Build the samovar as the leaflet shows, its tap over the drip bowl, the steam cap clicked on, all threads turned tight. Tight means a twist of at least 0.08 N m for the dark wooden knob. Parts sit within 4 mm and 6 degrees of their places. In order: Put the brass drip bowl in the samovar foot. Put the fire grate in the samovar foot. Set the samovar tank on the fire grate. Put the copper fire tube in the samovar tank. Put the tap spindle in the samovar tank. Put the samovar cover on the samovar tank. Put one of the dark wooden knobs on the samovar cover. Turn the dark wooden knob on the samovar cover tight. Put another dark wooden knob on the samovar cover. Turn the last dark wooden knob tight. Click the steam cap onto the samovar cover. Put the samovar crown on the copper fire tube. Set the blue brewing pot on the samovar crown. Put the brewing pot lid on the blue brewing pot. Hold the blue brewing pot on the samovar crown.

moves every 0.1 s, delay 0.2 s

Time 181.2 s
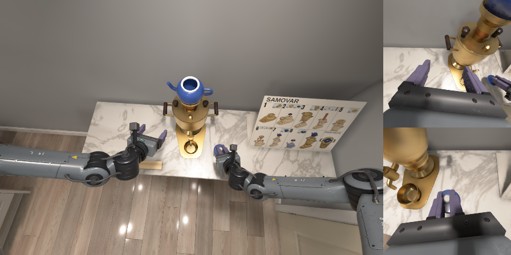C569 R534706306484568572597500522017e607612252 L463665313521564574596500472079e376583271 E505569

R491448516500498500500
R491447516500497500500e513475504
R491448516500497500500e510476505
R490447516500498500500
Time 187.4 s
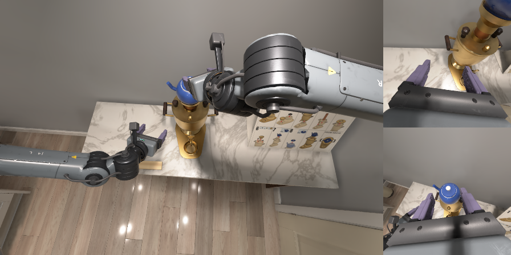C569 R504603329472568568593500538064e596557277 L464665313521564574596500473079e376582271 E505569

hold
R499502501
R496513509501501500500
R493525517501502500500
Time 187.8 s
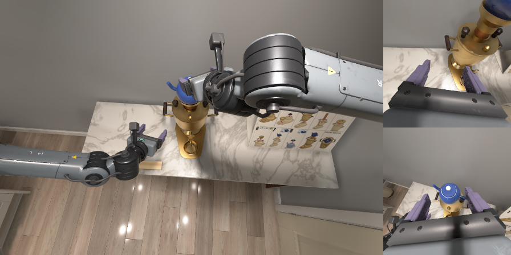C569 R504603329472568568593500538086e596557277 L464665313521564574596500473079e376582271 E505569

R491531520500503500500
R491531520500503501500
R493528517501502501500
R495524513
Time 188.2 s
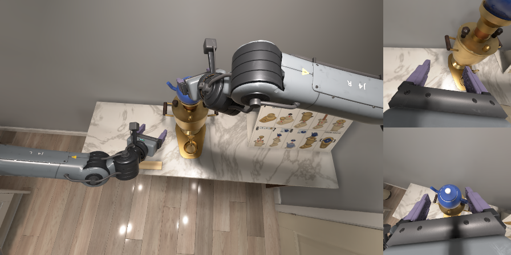C569 R501613335474568569594499535086e593563279 L464665313521564574596500473079e376582271 E505569

R496521510
R497519508
R498513506
R499508504
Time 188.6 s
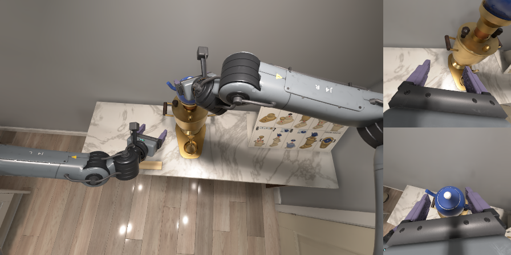C569 R499623341475567570594500534086e590570280 L464665313521564574596500473079e376582271 E505569

R499504502
R500502501
hold
R500500500
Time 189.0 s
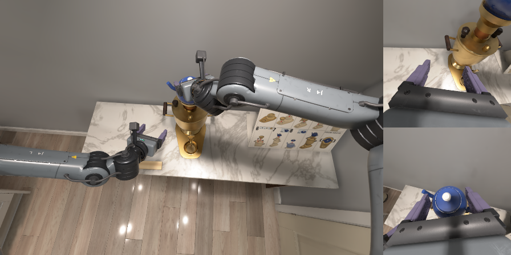C569 R498628344475567570594500534086e590572280 L464665313521564574596500473079e376582271 E505569

R500500500500500500460
R500500500500500500460
R500500500500500500460
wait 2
R500500500500500500460
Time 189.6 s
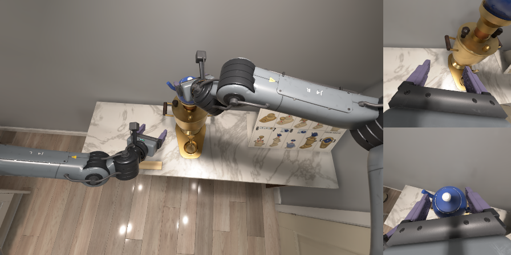C569 R498628344475567570594500534086e590572280 L464665313521564574596500473079e376582271 E505569

R500500500500500500460
R500500500500500500490
R500500500500500500490
R500500500500498500490
R499500500500495500500
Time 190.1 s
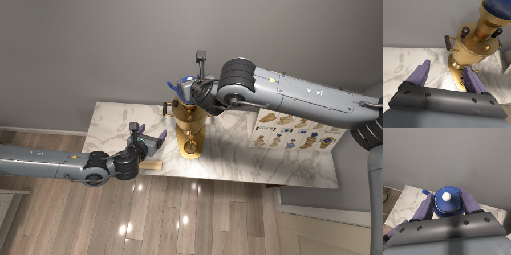C569 R498628344475567570594500534063e590572280 L464665313521564574596500473079e376582271 E505569

R499500500500493500500
R499500499500492500500
R500500499500491500500
R500500499500492500500
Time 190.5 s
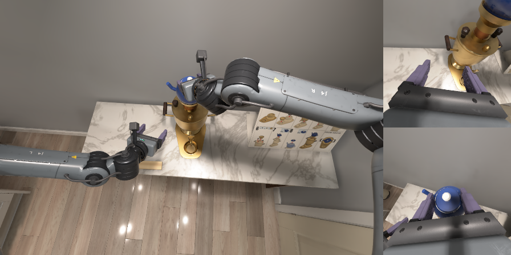C569 R498628344471567569592500539063e592572279 L464665313521564574596500472079e376582270 E505569

hold
R500500500500499499500
hold
hold
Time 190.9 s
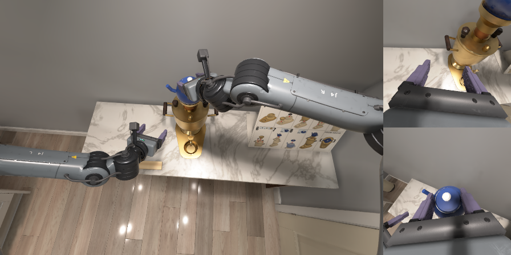C569 R498628343463567565587500549063e596572277 L464665313521564574596500472079e376582271 E505569

R501500500500500500523
hold
hold
hold
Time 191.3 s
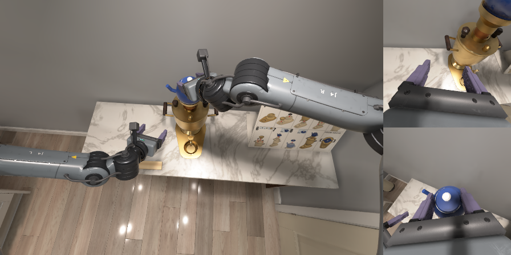C569 R498628344463567565587500549063e596572277 L464665313521564574596500473079e376582271 E505569

hold
hold
hold
hold
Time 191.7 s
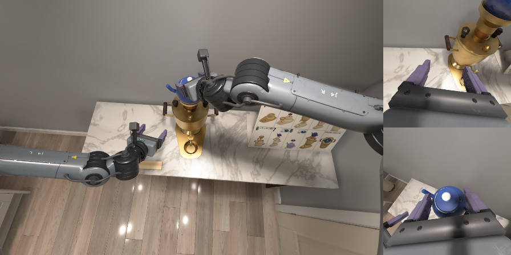C569 R498628344464567565587500549078e596572277 L464665313521564574596500473079e376582271 E505569

R500499499
R502489495
R506479491
R509474486e510481496
R511474481e513482495
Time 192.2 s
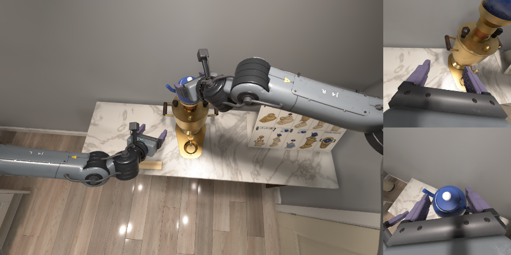C569 R498626343464567565587500549086e596571277 L464665313521564574596500473079e376582271 E505569

R516475473e518485491
R520476466e521484488
R522476464
R521478466
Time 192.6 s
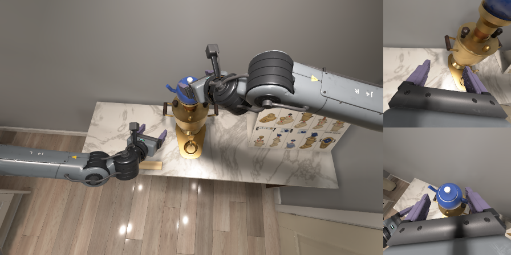C569 R503615334464567565587500549086e602564274 L463665313521564574596500472079e376583271 E505569

R517482472
R512487480
R506493490
R502498497
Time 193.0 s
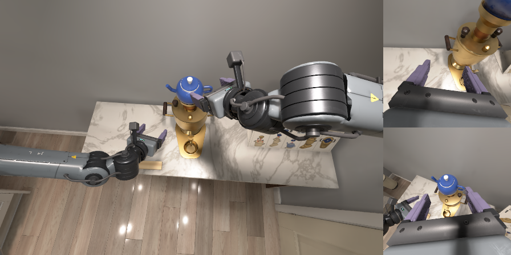C569 R512605319464566565587500549086e611557267 L464665313521564574596500472079e376582270 E505569

hold
hold
hold
hold
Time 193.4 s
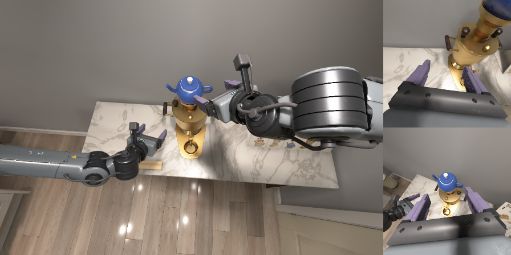C569 R514603317464567565587500549086e612556266 L464665313521564574596500473079e376582270 E505569

hold
hold
hold
hold
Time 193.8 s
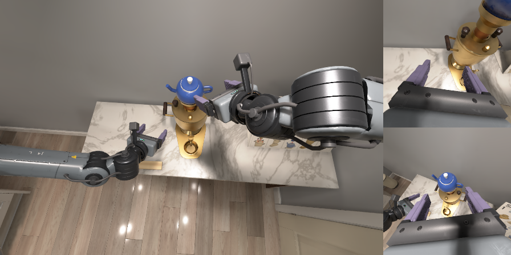C569 R514603317464567565587500549086e612556266 L464665313521564574596500473079e376582270 E505569

hold
hold
hold
hold
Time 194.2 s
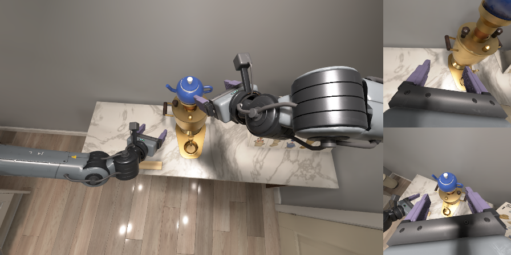C569 R514603317464567565587500549086e612556266 L464665313521564574596500473079e376582270 E505569

done
